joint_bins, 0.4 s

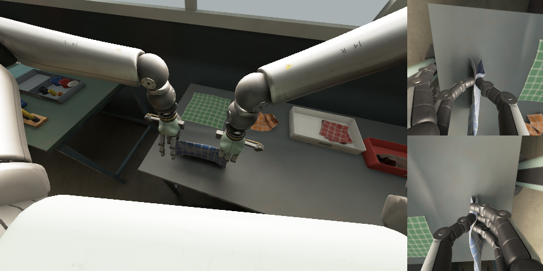R joints 120 19 -117 131 -59 10 31, 370 -68 954, 0 1 -100, -97 23 0, 0, tips 0 -8 144, 23 -1 144, 0 10 147, -23 0 145. L joints 113 36 -114 126 -71 9 -15, 423 151 953, 0 0 -100, 97 -23 0, 0, tips 0 9 145, 23 -78 145, 0 -7 147, -23 -77 145. Torso joints 729. Base. Head 5 56. Camera 126 7 1443, 55 5 -83, 9 -100 0

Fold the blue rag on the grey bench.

135 136 131 136 125 134 126 0 128 129 128 128 128 128 128 128 128 128 128 128 138 122 127 133 132 135 142 0 128 128 128 128 128 128 128 128 128 128 128 128 128 128 128 128 128 128
